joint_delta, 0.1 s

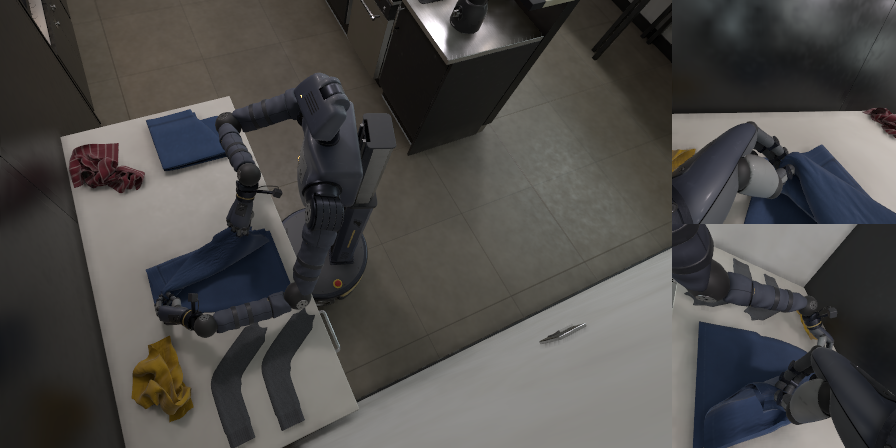R joints 67 1 -76 117 51 -83 39, 320 171 958, 0 0 -100, 37 93 0, 0, tips 16 44 122, 20 58 126, 5 56 125, -13 51 122, -27 53 109. L joints 13 32 10 79 80 -55 1, 601 359 832, 25 -75 -62, -97 -23 -11, 0, tips 18 -45 122, 20 -60 126, 4 -56 125, -13 -50 122, -28 -52 109. Torso joints 666. Base. Camera 206 744 2252, -14 -40 -90, -99 9 11

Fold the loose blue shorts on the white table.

Rt505534479i499475489m500489494r500500499l500500500 L500500500499500500500500t497508502i501503499m500498500r500492500l500493500
